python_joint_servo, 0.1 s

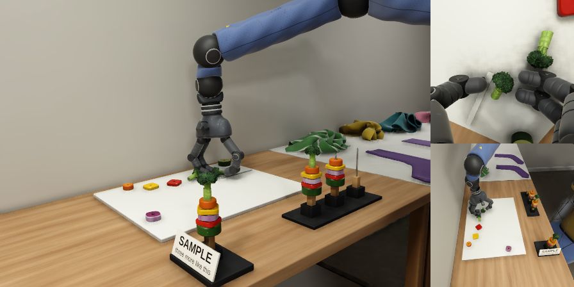R joints 107 32 -123 81 -70 24 136, 872 -280 15, -10 5 -99, 100 2 -10, 43, tips 0 -34 159, 15 32 160, -15 31 159. Torso joints 628. Camera 291 642 349, 52 -82 -21, -85 -53 -4
arm.servo_j([1.871, 0.560, -2.152, 1.415, -1.228, 0.411, 2.379])
arm.gripper.move(0.043)
arm.move_thumb(0.000, -0.034, 0.159)
arm.move_index(0.015, 0.032, 0.160)
arm.move_middle(-0.015, 0.031, 0.159)
torso.move(0.628)

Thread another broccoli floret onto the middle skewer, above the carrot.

arm.servo_j([1.869, 0.559, -2.152, 1.412, -1.227, 0.414, 2.376])
arm.gripper.move(0.038)
arm.move_thumb(0.000, -0.028, 0.159)
arm.move_index(0.015, 0.028, 0.160)
arm.move_middle(-0.015, 0.028, 0.160)
